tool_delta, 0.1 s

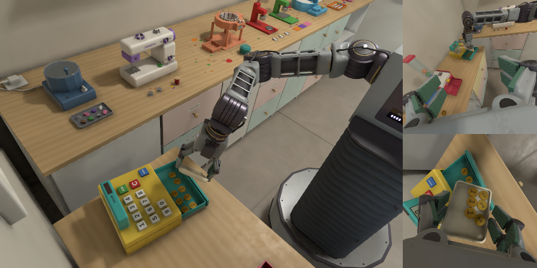R 36 666 502, -32 94 -10, 93 30 -22, 89. L 542 435 325, -84 47 29, 33 1 94, 112. Camera 818, 6 72 70, 100 -8 0

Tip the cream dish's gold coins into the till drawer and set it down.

R501482503497498513491 L500500500500500500500
